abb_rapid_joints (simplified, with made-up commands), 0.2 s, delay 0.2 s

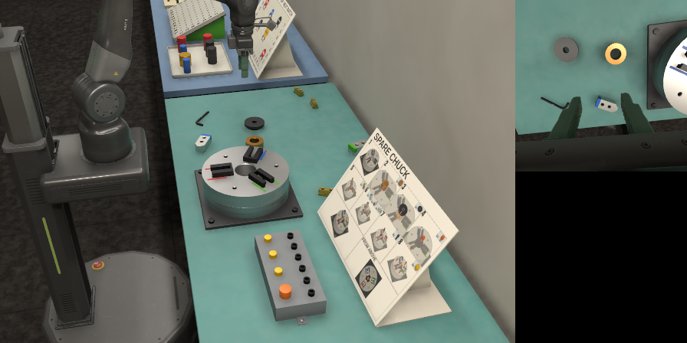R joints -24 27 89 0 65 26, 498 128 270, -1 0 -100, -3 -100 0, 49. Torso joints 509. Base. Camera 230 -1480 1051, 15 80 -59, 98 -19 0
MoveAbsJ [-24.4,26.8,88.9,0.1,64.6,26.0], v10, fine, tool0;
g_MoveTo 49.3;
Set_torso [508.7];
Set_base [0.0,0.0,0.0];

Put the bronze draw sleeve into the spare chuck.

MoveAbsJ [-20.5,37.0,93.4,-0.1,49.3,24.5], v300, fine, tool0;
g_MoveTo 0.0;
Set_base [0.1,-0.2,0.0];
